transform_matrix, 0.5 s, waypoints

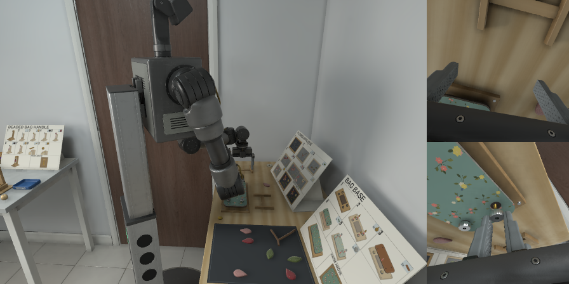R 381 96 61, 36 27 -89, -59 81 0, 18. L 503 170 67, -3 -6 -100, 91 -42 0, 110. Base. Camera -195 -964 714, 39 85 -34, 91 -42 -2
right matrix: -0.719 -0.592 0.364 0.381 -0.528 0.806 0.268 0.096 -0.452 0.000 -0.892 0.061; gripper: 0.018
left matrix: 0.415 0.909 -0.026 0.503 0.908 -0.416 -0.058 0.170 -0.064 0.000 -0.998 0.067; gripper: 0.110
base: 0.000 0.000 0.000

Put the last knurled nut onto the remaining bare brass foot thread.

right matrix: -0.719 -0.592 0.364 0.381 -0.528 0.806 0.268 0.096 -0.452 0.001 -0.892 0.049; gripper: 0.000
